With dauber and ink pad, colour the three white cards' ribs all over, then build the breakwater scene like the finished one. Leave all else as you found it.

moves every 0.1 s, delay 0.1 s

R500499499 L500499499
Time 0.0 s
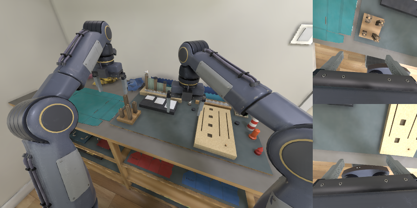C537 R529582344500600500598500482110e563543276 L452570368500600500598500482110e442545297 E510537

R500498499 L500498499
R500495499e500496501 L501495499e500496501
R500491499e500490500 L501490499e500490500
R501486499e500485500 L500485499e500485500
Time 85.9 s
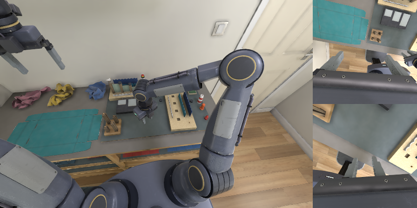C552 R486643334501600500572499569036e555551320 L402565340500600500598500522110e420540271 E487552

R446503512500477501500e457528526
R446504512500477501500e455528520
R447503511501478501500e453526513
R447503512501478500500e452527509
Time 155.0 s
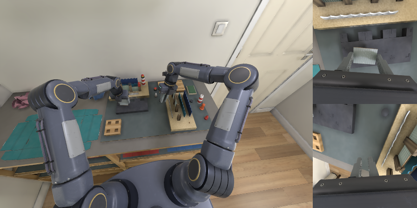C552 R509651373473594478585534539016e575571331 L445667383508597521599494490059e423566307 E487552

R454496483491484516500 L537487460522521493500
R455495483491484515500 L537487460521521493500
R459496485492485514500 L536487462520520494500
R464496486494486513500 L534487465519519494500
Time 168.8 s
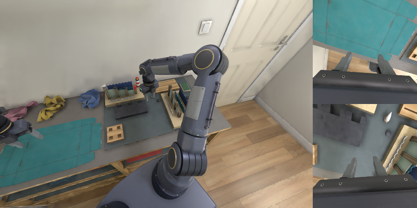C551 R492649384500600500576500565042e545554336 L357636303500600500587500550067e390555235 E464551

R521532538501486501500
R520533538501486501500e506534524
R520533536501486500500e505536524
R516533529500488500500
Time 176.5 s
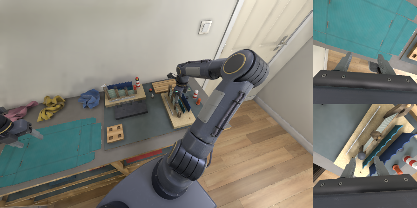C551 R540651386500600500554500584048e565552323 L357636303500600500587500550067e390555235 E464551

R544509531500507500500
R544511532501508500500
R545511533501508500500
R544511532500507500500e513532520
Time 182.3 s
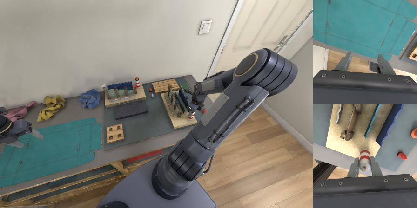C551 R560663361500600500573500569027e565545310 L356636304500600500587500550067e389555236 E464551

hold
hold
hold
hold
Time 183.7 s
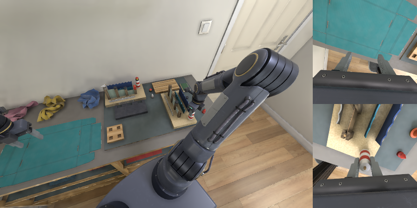C551 R560662361500600500573500569027e565544309 L356636304500600500587500550067e389555236 E464551

R500504499
R500504499
R500505499
R500499499
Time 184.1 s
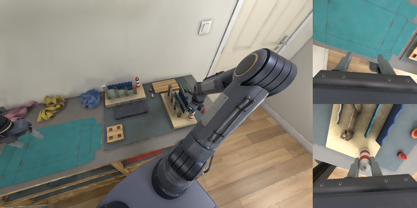C551 R560663361500600501573500569027e565545311 L356636304500600500587500550067e389555236 E464551

hold
hold
hold
hold
hold
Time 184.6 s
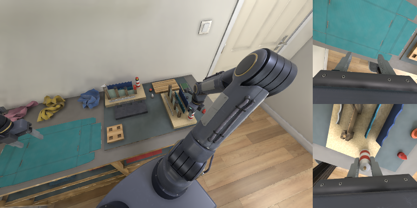C551 R560663361500600500573500569027e565545310 L356636304500600500587500550067e389555236 E464551

hold
R501500499
R501501499
R501502499
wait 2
R500501499
R501501500
hold
R502501499
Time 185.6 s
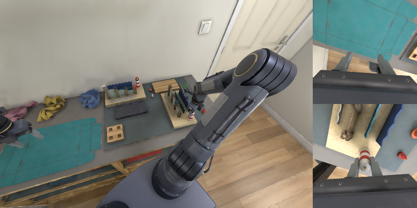C551 R560663361500600500573500569027e565545311 L356636304500600500587500550067e389555236 E464551

R501501498
hold
R500501498
hold
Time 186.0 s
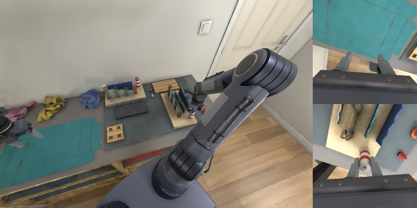C551 R560663361500600501573500569027e565545310 L356636304500600500587500550067e389555236 E464551

R499501499
hold
R499501500
hold
R500501501
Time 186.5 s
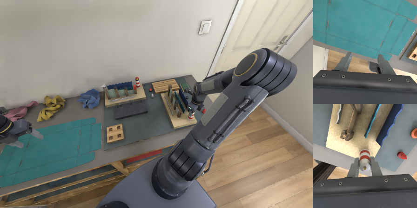C551 R560663361500600500573499569027e565545311 L356636304500600500587500550067e389555236 E464551

hold
R501501501
R502501500
R503501499
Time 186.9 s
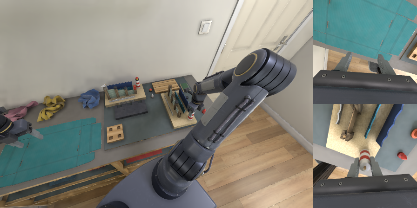C551 R560663361500600500573500569027e565545311 L356636304500600500587500550067e389555236 E464551

R503501499
R503501499
R502501498
R502501497
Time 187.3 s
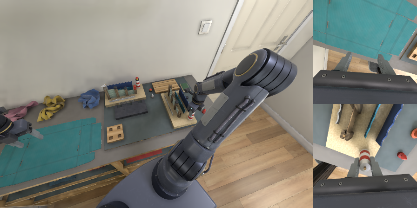C551 R560663361499600500572500569027e566545311 L357636304500600500587500550067e390555236 E464551

R501501497
R500501497
R498501498
R497501498
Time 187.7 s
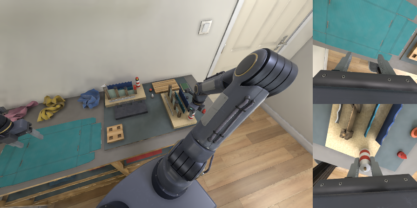C551 R561663361500600501573499569027e565544310 L356636304500600500587500550067e389555236 E464551

R497501497
R497501498
R497501499
R497501500
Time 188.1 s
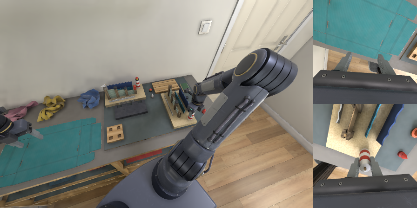C551 R560663360501600501573499569027e565544310 L356636304500600500587500550067e389555236 E464551

R498501501
hold
R500502501
R500501501
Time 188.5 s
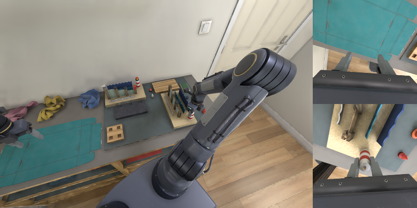C551 R559663361500600500573500569027e565545311 L356636304500600500587500550067e389555236 E464551

hold
R501501502
R502501503
R503501502
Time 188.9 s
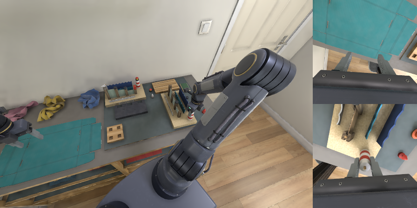C551 R559663361500600500573500569027e565545311 L356636304500600500587500550067e389555236 E464551

R503501500
R503501499
R500500499
R499500499
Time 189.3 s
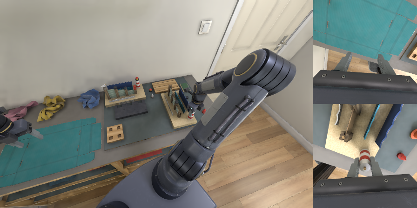C551 R560664362500600500573500569027e566545311 L356636304500600500587500550067e389555236 E464551

R499501499
hold
R500501499
R500501499
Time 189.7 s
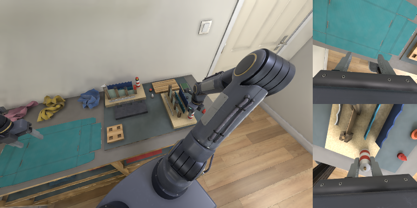C551 R560664362500600500573500569027e566545311 L356636304500600500587500550067e389555236 E464551

R500501499
R500501499
R500501499
R500502499
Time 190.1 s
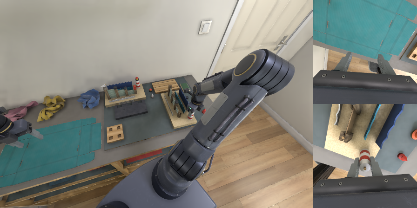C551 R560665362500600500573500569027e566546312 L356636304500600500587500550067e389555236 E464551

hold
R501501499
R501501499
R501502499
